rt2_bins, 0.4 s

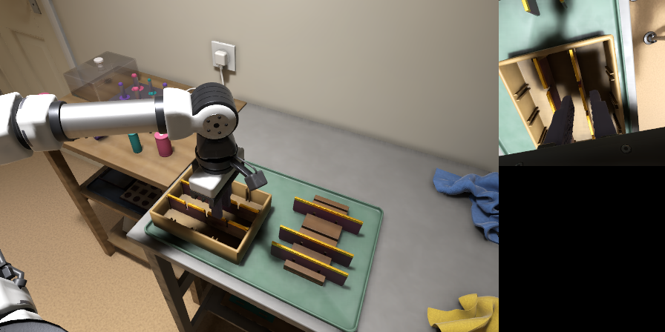R 614 -40 95, 0 0 -100, -96 28 0, 22. Camera 253 -158 575, 70 12 -70, 18 -98 1

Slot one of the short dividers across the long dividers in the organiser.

0 107 61 132 127 127 128 205
